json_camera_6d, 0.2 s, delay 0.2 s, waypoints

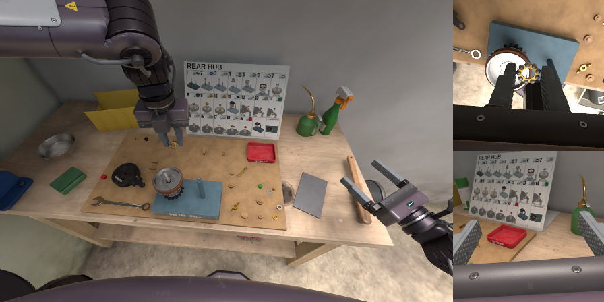R 359 58 479, -44 -70 56, 90 -34 28, 110. L -143 -26 486, 0 62 79, 100 -4 3, 27. Base. Camera 623, 0 -63 -78
{"right": {"position": [0.359, 0.058, 0.479], "rotation": [0.002, -0.630, -0.777, 0.897, -0.343, 0.280], "gripper": 0.110}, "left": {"position": [-0.143, -0.026, 0.486], "rotation": [-0.050, -0.786, 0.617, 0.999, -0.039, 0.032], "gripper": 0.027}, "base": [0.000, 0.000, 0.000]}

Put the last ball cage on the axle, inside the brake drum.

{"right": {"position": [0.359, 0.058, 0.480], "rotation": [0.002, -0.630, -0.776, 0.897, -0.342, 0.280], "gripper": 0.110}, "left": {"position": [-0.157, 0.019, 0.468], "rotation": [-0.279, -0.755, 0.594, 0.960, -0.216, 0.177], "gripper": 0.026}, "base": [0.000, 0.000, 0.000]}
